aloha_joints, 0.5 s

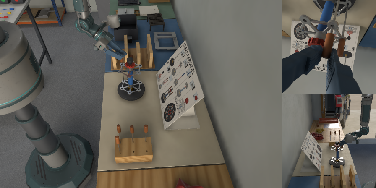R joints -9 64 118 49 -51 3, 588 -59 247, 59 -50 -64, 66 75 2, 14. Torso joints 531. Base. Camera 281 -894 944, 29 59 -75, 90 -44 1
[-0.156, 1.110, 2.051, 0.848, -0.898, 0.044, 0.16, 0.531, 0.000, 0.000, 0.000]

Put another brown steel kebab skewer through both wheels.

[-0.157, 1.141, 2.028, 0.844, -0.903, 0.051, 0.00, 0.531, 0.000, 0.000, 0.000]
